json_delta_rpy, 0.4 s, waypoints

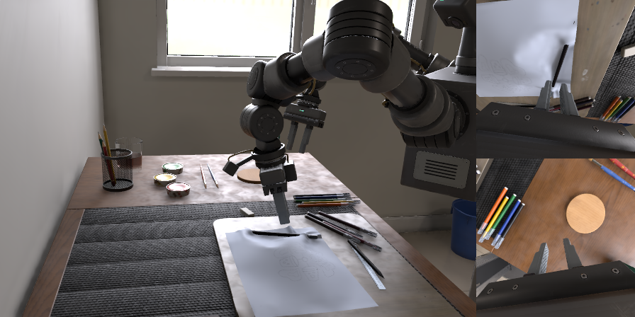R 446 134 100, 6 31 -95, 100 -1 6, 30. L 281 497 63, -24 -14 -96, 49 -87 0, 17. Camera -126 1285 469, 53 -79 -31, -82 -57 4

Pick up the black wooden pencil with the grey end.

{"right": {"position": {"x": -0.2, "y": 0.2, "z": 0.1}}, "left": {"position": {"x": -3.2, "y": -1.3, "z": -32.4}, "rotation": {"roll": 0.3, "pitch": -0.2, "yaw": -2.9}}}
